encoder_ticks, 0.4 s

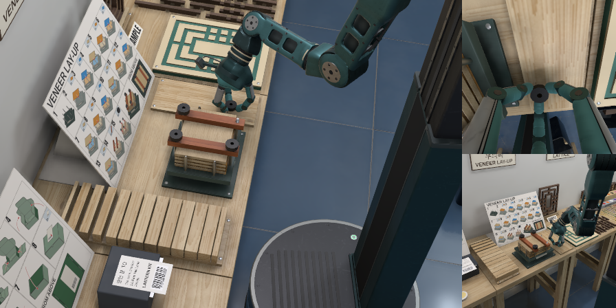R joints 45 6 80 40 -85 89, 364 -185 43, 0 0 -100, -74 -68 0, 25, tips 0 -20 152, 18 10 152, -18 11 152. Torso joints 828. Base. Camera 479 1251 1487, -6 -66 -75, -100 1 7
2561,2115,2959,2504,1077,3061,25,0,-20,152,18,10,152,-18,11,152,828,0,0,2048

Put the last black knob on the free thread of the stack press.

2472,2091,3179,2491,906,3180,10,0,-8,147,1,1,143,-2,1,144,828,0,0,2048
